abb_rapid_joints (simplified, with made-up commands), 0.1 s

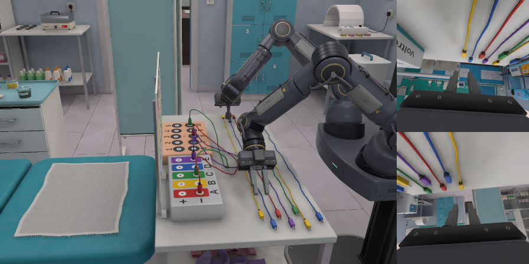R joints 14 48 13 92 -90 81 -41, 512 -423 77, 0 -81 -58, 100 0 1, 22. L joints -13 54 -1 90 -71 84 -34, 506 274 76, 0 81 -58, -100 -1 0, 22. Torso joints 498. Base. Camera 765 1123 672, -8 -90 -43, -100 8 1
T_ROB_R: MoveAbsJ [14.4,47.7,12.8,92.3,-90.4,81.5,-41.3], v10, fine, tool0;
T_ROB_R: g_MoveTo 21.9;
T_ROB_L: MoveAbsJ [-12.7,54.4,-1.1,90.4,-70.6,83.6,-34.2], v10, fine, tool0;
T_ROB_L: g_MoveTo 21.9;
Set_torso [498.5];
Set_base [0.0,0.0,0.0];

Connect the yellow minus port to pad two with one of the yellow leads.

T_ROB_R: MoveAbsJ [14.7,49.8,11.6,92.3,-92.0,80.5,-39.5], v150, fine, tool0;
T_ROB_L: MoveAbsJ [-12.2,56.4,-1.7,90.4,-71.6,82.3,-32.9], v150, fine, tool0;
Set_base [-0.1,0.0,0.0];
